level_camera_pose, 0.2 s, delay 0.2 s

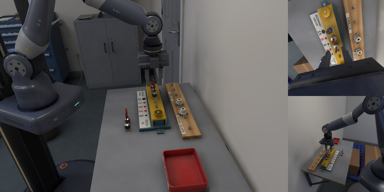R 15 378 757, -1 100 0, 100 1 7, 37. Base. Camera 502, -3 50 87, 100 7 0
R504594439499600500600501507037 B500500500

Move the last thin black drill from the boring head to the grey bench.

R504609439499600500600501507037
